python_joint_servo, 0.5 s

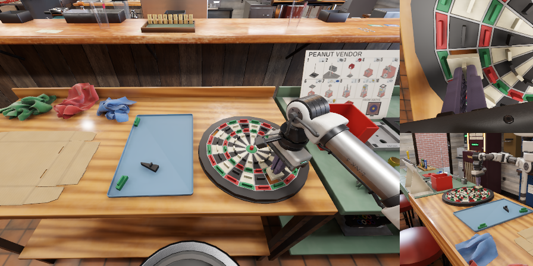R joints 106 93 -79 121 -82 98 -85, 526 -293 69, 0 0 -100, 98 19 0, 4. Torso joints 591. Base. Camera 251 -12 526, 71 -10 -69, -14 -99 0
arm.servo_j([1.850, 1.622, -1.375, 2.109, -1.428, 1.712, -1.491])
arm.gripper.move(0.004)
torso.move(0.591)
base.move(0.000, 0.000, 0.000)

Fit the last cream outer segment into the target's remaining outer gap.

arm.servo_j([1.859, 1.587, -1.436, 2.123, -1.489, 1.677, -1.488])
arm.gripper.move(0.000)
